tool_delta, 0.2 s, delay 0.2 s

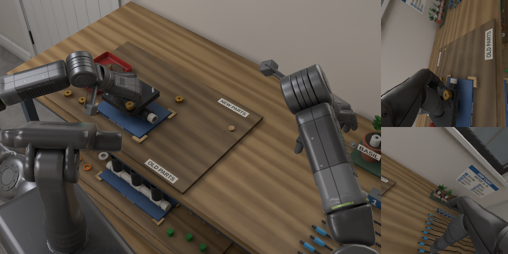R 263 730 675, 0 100 0, 77 0 64, 96, tips 15 -12 123, 21 106 124, 4 106 125, -13 107 122, -28 104 102. L -175 948 994, -4 93 38, -100 0 -9, 12, tips 16 -27 124, 15 -62 126, 7 -45 62, -10 -43 56, -22 -42 51. Base. Camera 1061, 0 72 69, 100 0 0

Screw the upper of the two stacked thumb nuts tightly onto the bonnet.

R500500500 L492501504500500500506t500504500i500496500m500500500r500501500l500500500 B500500500
